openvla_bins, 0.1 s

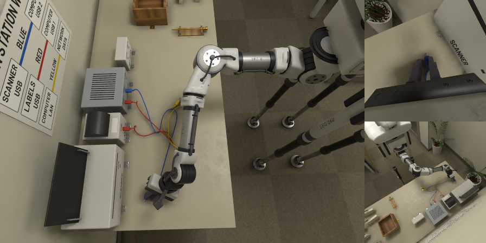R -121 283 820, -56 55 63, -82 -50 -29, 18. Base. Camera 890, -2 -35 -94

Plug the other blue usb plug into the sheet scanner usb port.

126 127 129 126 134 126 41 128 128 128
